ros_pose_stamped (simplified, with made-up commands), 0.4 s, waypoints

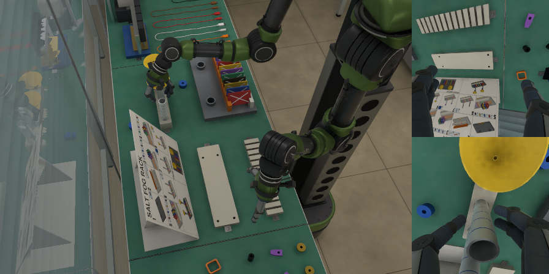R 568 -250 100, 0 0 -100, -95 -31 0, 44, tips 0 -31 145, 12 30 146, -12 29 147. L 366 339 263, 10 -26 -96, 24 94 -23, 126, tips 0 75 145, 12 -74 147, -12 -74 147. Base. Camera 622 785 1299, -13 -55 -83, -97 24 0
right_pose: {position: {x: 0.5676, y: -0.2496, z: 0.0999}, orientation: {x: 0.810, y: -0.586, z: -0.001, w: 0.001}}
right_gripper: {position: 0.0436}
right_thumb: {thumb_x: 0.0000, thumb_y: -0.0312, thumb_z: 0.1451}
right_index: {index_x: 0.0115, index_y: 0.0297, index_z: 0.1465}
right_middle: {middle_x: -0.0115, middle_y: 0.0294, middle_z: 0.1466}
left_pose: {position: {x: 0.3661, y: 0.3386, z: 0.2625}, orientation: {x: 0.114, y: 0.983, z: -0.126, w: 0.068}}
left_gripper: {position: 0.1261}
left_thumb: {thumb_x: 0.0000, thumb_y: 0.0752, thumb_z: 0.1454}
left_index: {index_x: 0.0115, index_y: -0.0741, index_z: 0.1465}
left_middle: {middle_x: -0.0115, middle_y: -0.0741, middle_z: 0.1465}
base: {forward: 0.0000, left: 0.0000, turn_left: 0.000}

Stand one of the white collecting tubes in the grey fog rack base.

right_pose: {position: {x: 0.5676, y: -0.2494, z: 0.0903}, orientation: {x: 0.810, y: -0.587, z: 0.000, w: 0.001}}
right_gripper: {position: 0.0297}
right_thumb: {thumb_x: 0.0000, thumb_y: -0.0246, thumb_z: 0.1451}
right_index: {index_x: 0.0115, index_y: 0.0215, index_z: 0.1464}
right_middle: {middle_x: -0.0115, middle_y: 0.0212, middle_z: 0.1466}
left_pose: {position: {x: 0.3659, y: 0.3386, z: 0.2626}, orientation: {x: 0.114, y: 0.983, z: -0.126, w: 0.068}}
base: {forward: -0.0001, left: 0.0000, turn_left: 0.000}
